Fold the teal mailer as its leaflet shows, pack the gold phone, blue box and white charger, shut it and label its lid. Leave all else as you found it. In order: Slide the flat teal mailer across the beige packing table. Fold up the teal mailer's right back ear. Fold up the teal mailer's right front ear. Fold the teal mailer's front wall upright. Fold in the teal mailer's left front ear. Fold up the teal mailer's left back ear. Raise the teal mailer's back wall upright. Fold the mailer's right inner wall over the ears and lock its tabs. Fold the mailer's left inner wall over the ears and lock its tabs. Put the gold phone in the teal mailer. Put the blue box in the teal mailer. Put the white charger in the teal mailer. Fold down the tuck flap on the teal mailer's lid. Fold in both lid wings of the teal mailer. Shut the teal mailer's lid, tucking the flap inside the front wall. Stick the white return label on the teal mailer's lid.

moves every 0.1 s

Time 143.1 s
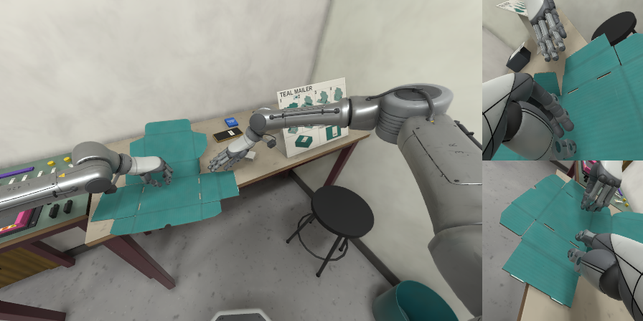C543 R497629369506600501401506484040t530604601i529655604m505666610r481657606e587548329 L425630352501599514417509445010t516463634i525436635m507436635r489436631e350569262

L495492511484503502500
L496494508488502501500
L499496503
hold
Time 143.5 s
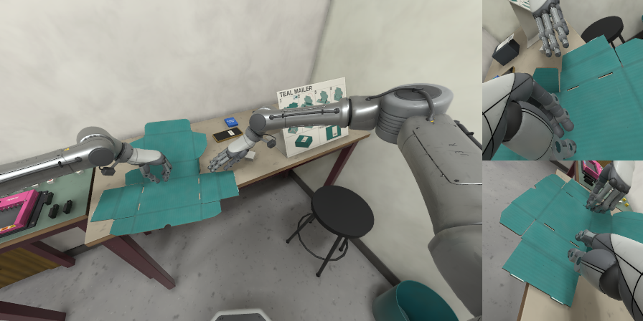C543 R497629368506600501401506484040t530604601i529655604m505666610r481657606e587548329 L423628354501600500415501447010t516463634i525436635m507436635r489436631e353565270

hold
hold
hold
hold
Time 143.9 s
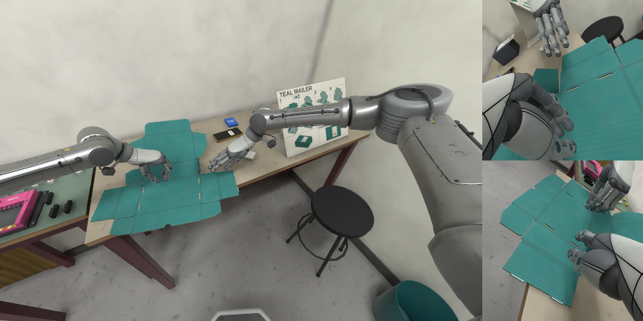C543 R497629369506600501401506484040t530604601i529655604m505666610r481657606e587548329 L423628355500600500415501447010t516463634i525436635m507436635r489436631e353566270

L501500499
L501500499
hold
hold
B499500501
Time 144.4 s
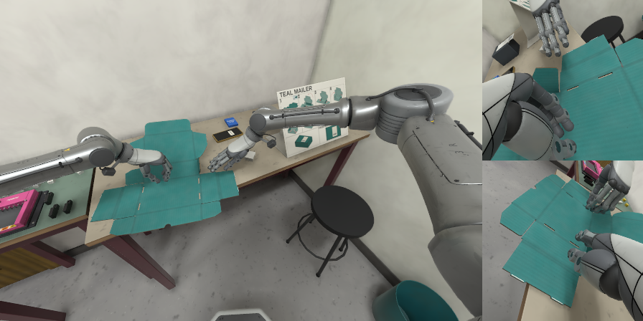C543 R497629369506600501401506484040t530604601i529655604m505666610r481657606e587548329 L423628355500600500415501447010t516463634i525436635m507436635r489436631e353566270

B490500511
B476500527
B461499544
B450498556
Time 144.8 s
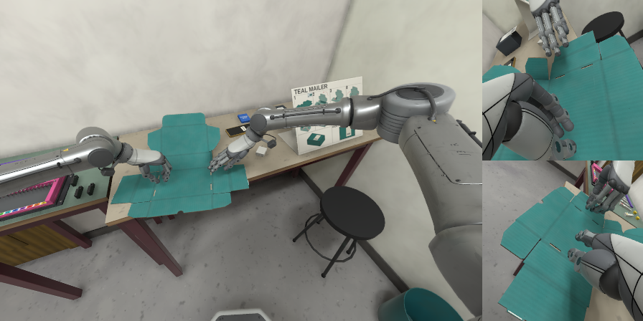C543 R497629367506600501401506484040t530604601i529655604m505666610r481657606e590547327 L423628353500600500415500447010t516463634i525436635m507436635r489436631e353565274

B445498562
B445498562
B451498556
L503501503499500501500 B462499544
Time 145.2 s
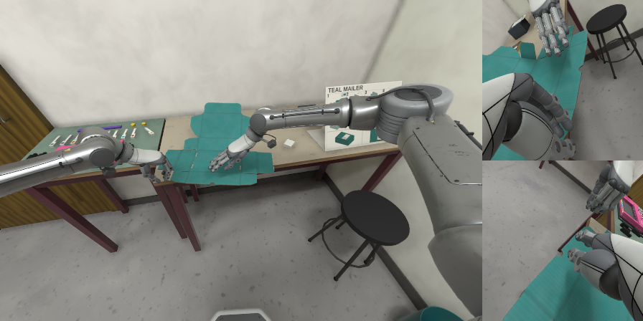C543 R497629369506600501401506484040t530604601i529655604m505666610r481657606e590548331 L424628355501600501415501447010t516463634i525436635m507436635r489436631e354566276

B477499528
hold
hold
hold
